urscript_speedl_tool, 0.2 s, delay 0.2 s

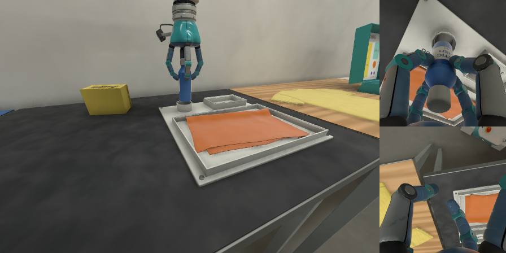R 386 -18 149, 0 100 -1, -84 0 55, 19, tips 0 -16 123, 96 0 109, 0 16 123, -95 0 110. L -14 49 405, 0 100 0, -19 0 98, 31, tips 0 21 122, 24 0 122, 0 -24 122, -21 0 122. Base. Head 12 29. Camera 164, 0 48 88, 100 0 0

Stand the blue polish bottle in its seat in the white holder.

speedl(in_tool([0.000, 0.000, 0.000, 0.00, 0.00, 0.00]), a=5) # right
rq_move(215) # right
set_thumb([0.000, 0.000, 0.000]) # right
set_index([0.000, 0.000, 0.000]) # right
set_middle([0.000, 0.000, 0.000]) # right
set_ring([0.000, 0.000, 0.000]) # right
speedl(in_tool([0.004, 0.006, 0.010, 0.00, 0.00, 0.00]), a=5) # left
rq_move(223) # left
set_thumb([0.000, 0.000, 0.000]) # left
set_index([0.000, 0.000, 0.000]) # left
set_middle([0.000, 0.000, 0.000]) # left
set_ring([0.000, 0.000, 0.000]) # left
set_base([0.000, 0.000, 0.00])
set_head([0.00, 0.00])
